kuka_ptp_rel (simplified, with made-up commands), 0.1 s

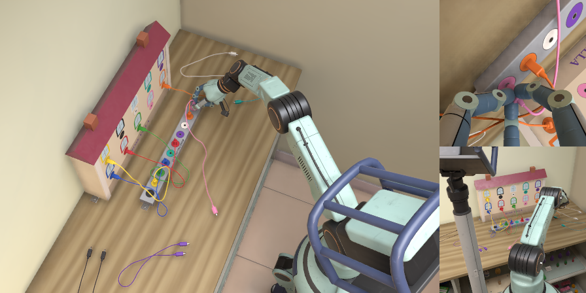R joints 44 64 59 58 48 -102, 597 -410 852, 60 21 -77, 73 25 63, 3, tips 0 -6 143, 11 4 144, -10 4 144. Torso joints 288. Base. Camera 195 581 2420, 14 -47 -87, -93 -36 4

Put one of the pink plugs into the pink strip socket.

PTP_REL {A1 -0.03, A2 0.24, A3 -0.14, A4 0.08, A5 -0.07, A6 -0.09}
GRIP(21.3)
